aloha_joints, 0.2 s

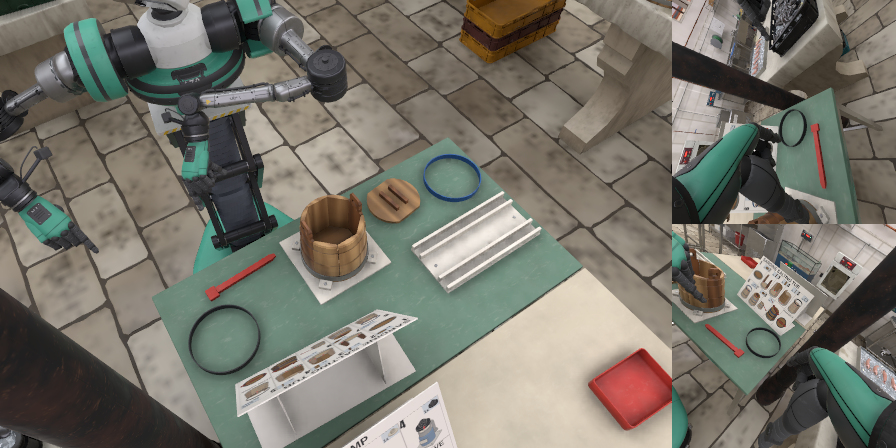R joints -28 67 42 119 93 -74 -9, 371 -369 300, -7 15 -99, 91 42 0, 72, tips 15 -12 123, 15 106 124, 6 43 74, -10 40 66, -21 39 60. L joints 90 21 -94 128 47 -87 55, 335 -49 265, 23 30 -93, -69 72 6, 71, tips 15 12 123, 15 -105 124, 6 -44 75, -10 -41 66, -22 -39 60. Torso joints 407. Base. Camera 1188 -20 1287, -51 18 -84, 38 92 -3
[1.563, 0.373, -1.640, 2.235, 0.829, -1.517, 0.956, 0.74, 0.015, 0.012, 0.123, 0.015, -0.105, 0.124, 0.006, -0.044, 0.075, -0.010, -0.041, 0.066, -0.022, -0.039, 0.060, -0.486, 1.164, 0.735, 2.070, 1.615, -1.299, -0.150, 0.75, 0.015, -0.012, 0.123, 0.015, 0.106, 0.124, 0.006, 0.043, 0.074, -0.010, 0.040, 0.066, -0.021, 0.039, 0.060, 0.407, 0.000, 0.000, 0.000]

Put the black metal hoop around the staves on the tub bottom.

[1.562, 0.374, -1.641, 2.234, 0.828, -1.514, 0.955, 0.72, 0.015, 0.009, 0.123, 0.015, -0.104, 0.124, 0.007, -0.043, 0.075, -0.010, -0.041, 0.066, -0.021, -0.039, 0.060, -0.359, 1.097, 0.660, 2.070, 1.559, -1.376, -0.151, 0.75, 0.015, -0.012, 0.123, 0.015, 0.106, 0.124, 0.006, 0.043, 0.074, -0.010, 0.040, 0.067, -0.021, 0.039, 0.060, 0.407, 0.000, 0.000, 0.000]
